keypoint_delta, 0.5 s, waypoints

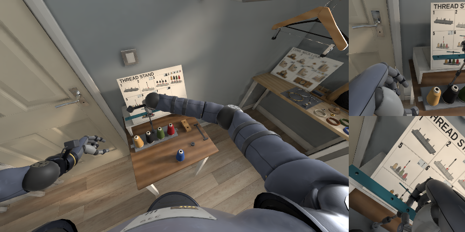R -155 534 460, -4 100 3, -44 -5 90, 6, tips 18 32 107, 18 60 108, 7 45 63, -10 43 56, -22 42 51. L -319 495 232, 47 82 34, 59 -1 -81, 27, tips 15 -18 124, 15 -76 125, 6 -43 74, -10 -40 66, -21 -40 59. Base. Camera 766, 0 77 63, 100 0 0

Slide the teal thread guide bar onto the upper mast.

R501509501497500504500500492t500506497i502491496m500500500r500500500l500500500 L500500500503500496497500504t500500500i500500500m500500500r500500500l499500499 B500500500
